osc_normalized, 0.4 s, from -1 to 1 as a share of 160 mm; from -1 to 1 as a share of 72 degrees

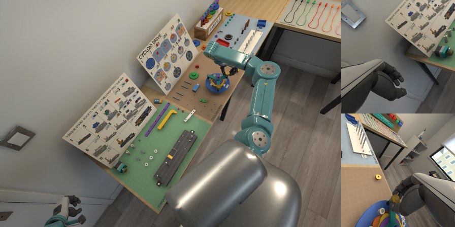R 347 -660 90, 0 0 -100, -86 -50 0, 17, tips 15 29 124, 24 61 125, 6 61 125. L 570 318 143, -1 0 -100, -95 30 1, 16, tips 15 -31 125, 24 -63 126, 7 -63 126. Base. Camera 156 47 916, 36 -33 -87, -83 -55 -13

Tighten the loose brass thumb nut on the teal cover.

[-0.001, 0.000, -0.002, -0.001, 0.001, 0.004, 0.55, -0.012, -0.076, 0.013, 0.008, 0.043, 0.005, 0.001, 0.043, 0.011, 0.000, 0.000, 0.000, 0.000, 0.000, 0.000, 0.66, 0.000, 0.000, 0.000, 0.000, 0.000, 0.000, 0.000, 0.000, 0.000, 0.000, 0.000, 0.000]
